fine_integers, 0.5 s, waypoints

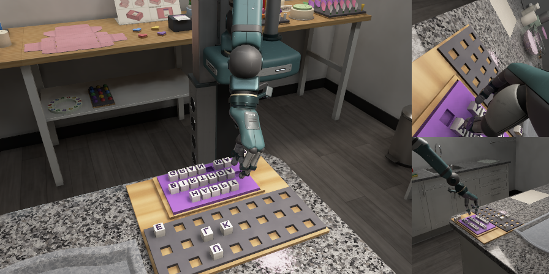R 553 -210 64, -12 -27 -96, 99 0 -12, 16, tips 15 25 125, 16 68 126, 6 43 74. Base. Camera 1143 -484 561, -80 26 -54, 31 95 0
55339,-21038,6396,21087,21445,-4158,1555,1455,2521,12491,1565,6826,12569,604,4327,7383,0,0,0

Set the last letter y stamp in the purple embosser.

49277,-14963,5665,24679,19769,-2121,1571,1470,2526,12493,1549,6786,12565,571,4346,7323,-3,0,1
